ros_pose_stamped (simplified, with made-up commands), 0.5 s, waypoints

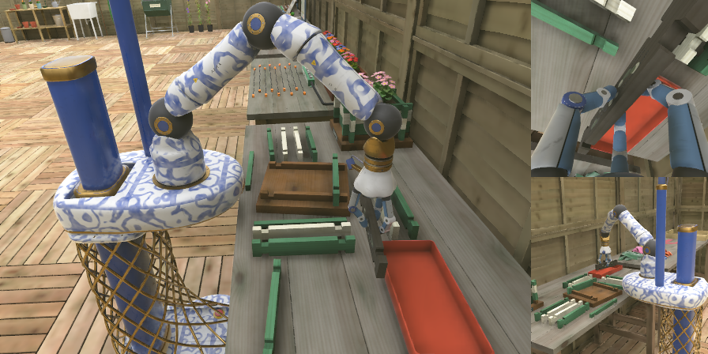R 544 -202 121, -1 0 -100, 100 -7 -1, 32, tips 0 -12 146, 24 16 146, -26 16 146. Base. Camera 321 -915 661, -2 87 -49, 100 0 -5
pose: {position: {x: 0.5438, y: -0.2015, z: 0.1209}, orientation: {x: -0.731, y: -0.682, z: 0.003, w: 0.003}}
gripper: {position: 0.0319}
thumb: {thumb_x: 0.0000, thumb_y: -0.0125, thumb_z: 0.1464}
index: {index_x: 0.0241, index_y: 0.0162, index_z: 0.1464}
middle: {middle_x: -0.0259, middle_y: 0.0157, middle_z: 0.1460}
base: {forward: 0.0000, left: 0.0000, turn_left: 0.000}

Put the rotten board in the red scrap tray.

pose: {position: {x: 0.6011, y: -0.2961, z: 0.0973}, orientation: {x: -0.725, y: -0.689, z: 0.001, w: -0.001}}
gripper: {position: 0.0164}
thumb: {thumb_x: 0.0000, thumb_y: 0.0005, thumb_z: 0.1405}
index: {index_x: 0.0254, index_y: 0.0083, index_z: 0.1456}
middle: {middle_x: -0.0237, middle_y: 0.0066, middle_z: 0.1453}
base: {forward: -0.0001, left: 0.0000, turn_left: 0.000}
